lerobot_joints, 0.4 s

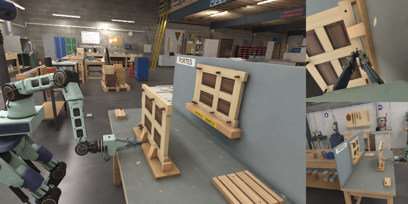R joints 33 69 -12 96 -37 -82 -71, 656 -330 67, 100 -1 -4, -4 1 -100, 12. Torso joints 324. Base. Camera 463 -1147 564, 30 91 -30, 95 -30 4
{"j1.pos": 33.3, "j2.pos": 68.6, "j3.pos": -12.2, "j4.pos": 96.3, "j5.pos": -37.1, "j6.pos": -82.4, "j7.pos": -70.8, "grip.pos": 8, "t1.pos": 323.9, "forward.pos": 0.0, "left.pos": 0.0, "turn_left.pos": 0.0}

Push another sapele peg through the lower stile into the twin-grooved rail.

{"j1.pos": 33.9, "j2.pos": 71.1, "j3.pos": -12.0, "j4.pos": 93.3, "j5.pos": -37.4, "j6.pos": -84.5, "j7.pos": -71.5, "grip.pos": 0, "t1.pos": 323.9, "forward.pos": -0.1, "left.pos": 0.0, "turn_left.pos": 0.0}
